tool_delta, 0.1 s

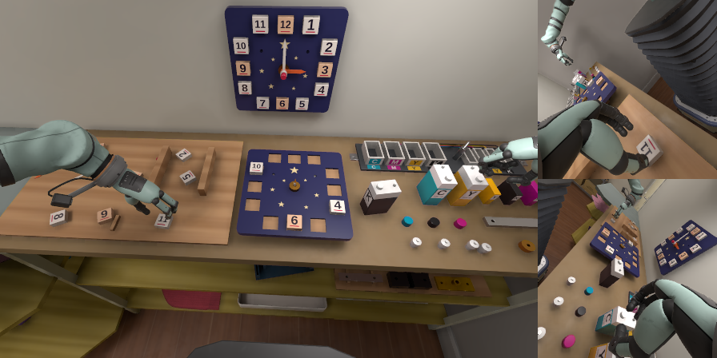R 431 387 296, 0 100 0, -89 0 45, 13, tips 14 22 91, 15 57 91, 5 37 62. L -246 481 280, 0 100 0, -99 0 14, 38, tips 13 -14 105, 18 -64 105, 3 -65 105. Base. Head 3 44. Camera 541, -1 79 61, 100 1 0

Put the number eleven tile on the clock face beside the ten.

R500500500500500500501t500500500i500500500m500500500 L500500510500500500499t500500500i500500500m500501500 B500500500 E500500
